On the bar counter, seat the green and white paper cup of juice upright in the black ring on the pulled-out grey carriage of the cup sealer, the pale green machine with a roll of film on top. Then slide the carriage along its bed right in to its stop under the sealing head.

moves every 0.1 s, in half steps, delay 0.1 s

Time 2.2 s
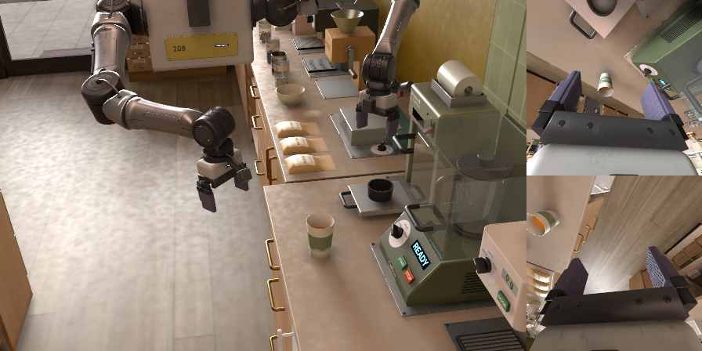C531 R470690538508600500432505427094e398644584 L571696627499600490565493425094e597600691

hold
B498500497
B492500488
B484500475
B475499462
B467498450
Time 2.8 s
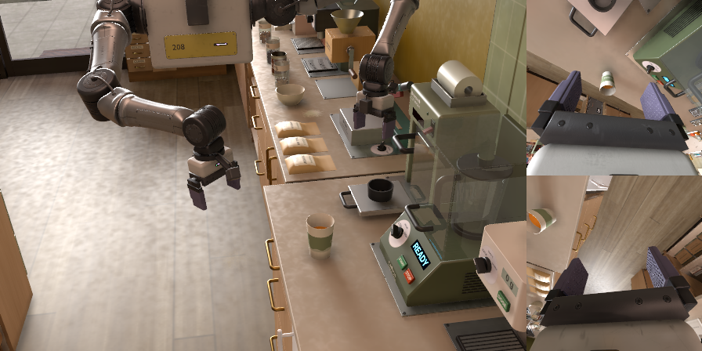C531 R462690541508600500428505430094e395644588 L568696626499600490562493422094e597600689

B460497440
B454496432
B450492426
B447488422
B447486420
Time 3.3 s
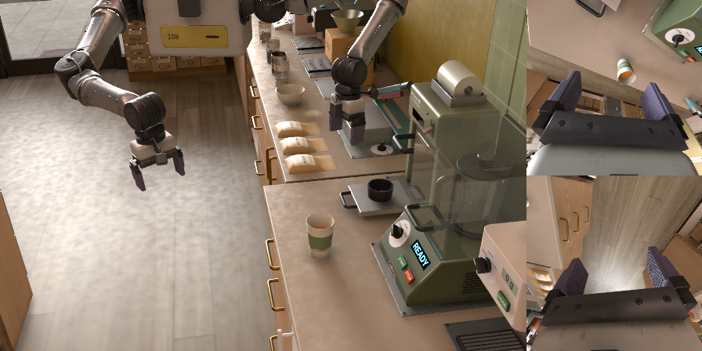C531 R423690564508600498414505449094e370644623 L546696622497600491542493409094e590601678

B448483420
B451480422
B455479427
B460479433
B467480442
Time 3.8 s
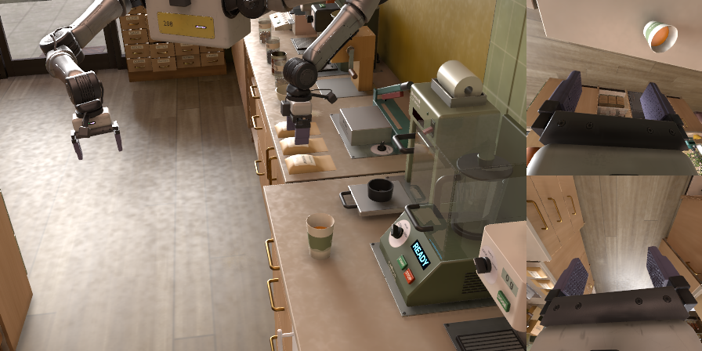C531 R378690603507600496403505475094e344644675 L512696625494600492515493401094e570601666

B474482452
B481486463
B487490475
B494495488
hold
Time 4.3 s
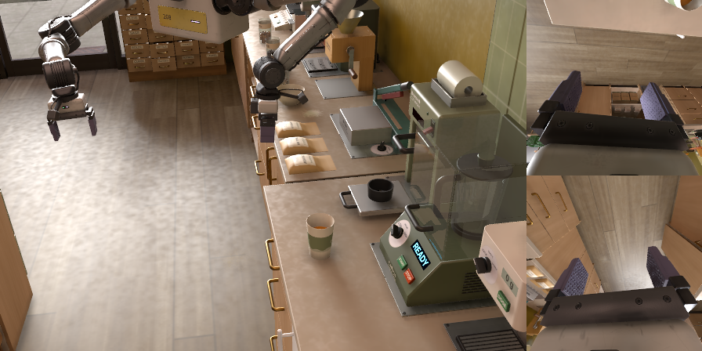C531 R358690626506600495401505488094e333644706 L494696629493600493502493400094e555601661

hold
hold
hold
L505510494498506496500
L512520487497510492500
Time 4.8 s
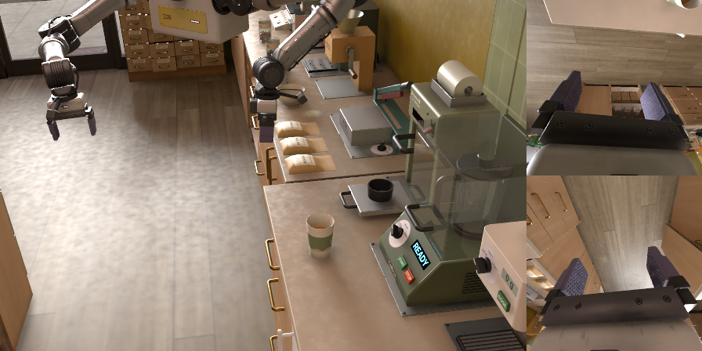C531 R358690626506600495401505488094e333644707 L493696629493600493501493400094e554600661

L519530482496516486500
L524536476495520482500
L527542470493524480500
L530548467492526479500
L531550466492528476500
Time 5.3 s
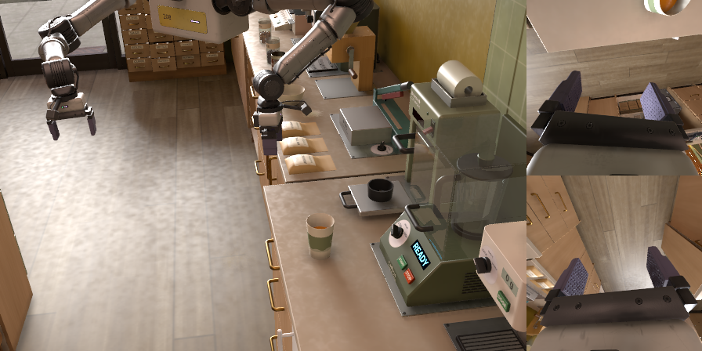C531 R358690626506600495401505488094e333644707 L499705623506599489482490402094e554610659

L531548466492528476500
L531548466492528476500
L531548466490528478500
L530548467490528478500
L530548467492528476500
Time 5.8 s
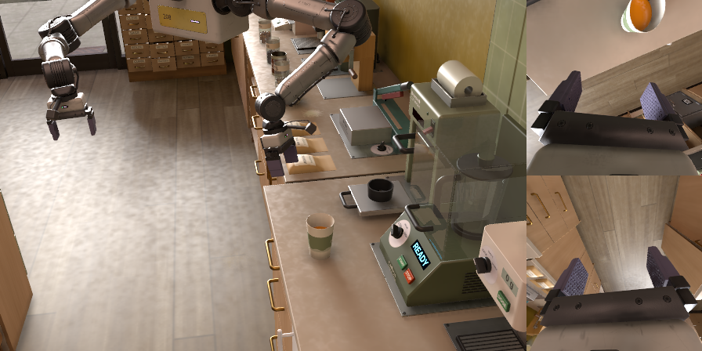C531 R358690626506600495401505488094e333644707 L507718614522595478456489411094e555627659

L531548466493526478500
L531548466493526478500
L529546465492528476500
L527544468490528478500
L523540472492524482500
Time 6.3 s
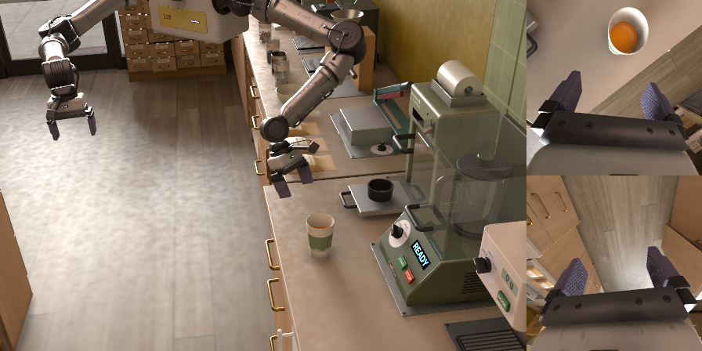C531 R358690626506600495401505488094e333644707 L514731605534587465434495425094e553642661

L522532476495518485500
L513522482497514489500
L508514488497510492500
L505508494
hold
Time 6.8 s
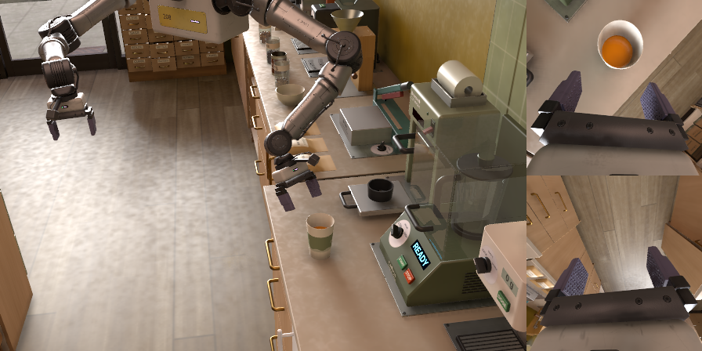C531 R358690626506600495401505488094e333644707 L518737600537582456424500435094e551650662

hold
hold
L505506491499500499497
L512514484
L517524475499500499500
L521528471497500497496
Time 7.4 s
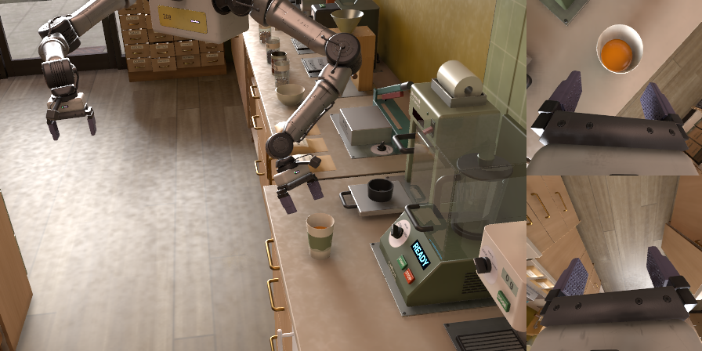C531 R358690626506600495401505488094e333644707 L520739598538581456424500435094e551652662

L525530466497500497497
L529530465497500497500
L529528465496500499497
L524526471
L520520475499500499497
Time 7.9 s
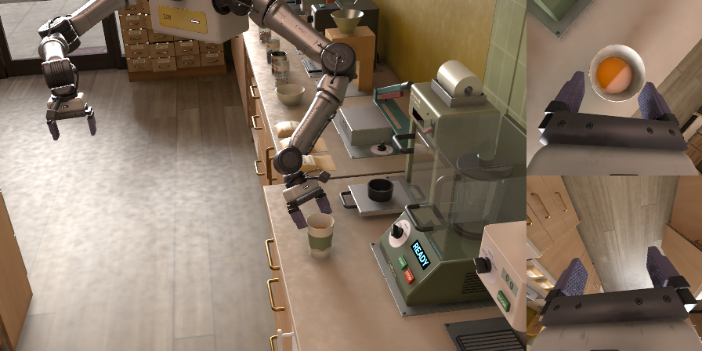C531 R358690626506600495401505488094e333644707 L527747590540579454424500435085e547659662

L516514479
L512510487499500499497
L508508491
hold
hold
